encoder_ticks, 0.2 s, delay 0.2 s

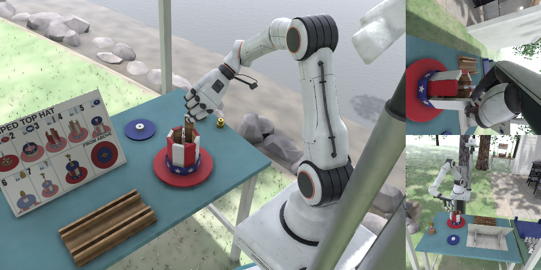R joints 23 29 101 24 93 151, 608 -14 1000, 50 35 -79, -53 85 4, 0, tips 22 54 175, 23 82 177, 10 64 89, -14 61 79, -31 60 72. Torso joints 573. Base. Camera -168 661 1857, 53 -51 -68, -66 -75 4
2305,2376,3199,2317,3101,3761,0,22,54,175,23,82,177,10,64,89,-14,61,79,-31,60,72,573,0,0,2048

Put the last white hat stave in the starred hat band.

2301,2375,3205,2322,3094,3763,0,25,69,170,25,67,172,9,64,89,-15,61,79,-30,59,73,573,0,0,2048
